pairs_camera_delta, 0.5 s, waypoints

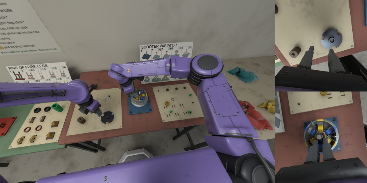R -12 16 597, 37 51 77, 17 78 -60, 15. L -238 120 541, 0 59 80, 93 30 -23, 42. Base. Head -9 53. Camera 604, 0 -61 -80

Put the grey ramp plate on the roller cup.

R: position x=+17 y=-27 z=-45 rotation rx=-0.9 ry=-7.9 rz=-6.9 grip=+18 | L: position x=+24 y=+3 z=+10 rotation rx=+0.0 ry=+9.0 rz=+12.0 | base forward=+0 left=+0 turn_left=+0.0
